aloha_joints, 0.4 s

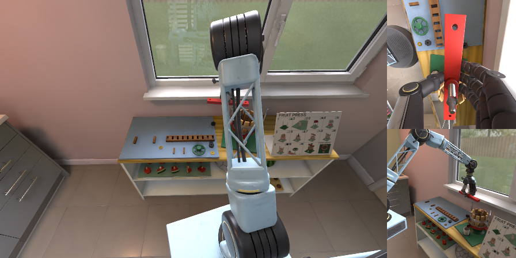R joints 3 37 -26 87 18 61 -9, 749 -253 310, -1 1 -100, 92 -40 -1, 27, tips 0 -26 175, 30 25 178, 0 25 178, -30 25 178. Torso joints 506. Camera 17 180 918, 66 -19 -72, -28 -96 0
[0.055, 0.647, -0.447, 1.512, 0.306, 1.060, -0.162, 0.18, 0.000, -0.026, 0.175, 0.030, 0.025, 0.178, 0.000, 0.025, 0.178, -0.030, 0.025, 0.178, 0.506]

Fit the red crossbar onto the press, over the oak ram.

[0.174, 0.700, -0.481, 1.430, 0.340, 1.094, -0.245, 0.08, 0.000, 0.009, 0.159, 0.030, 0.005, 0.171, 0.000, 0.005, 0.171, -0.030, 0.005, 0.171, 0.507]
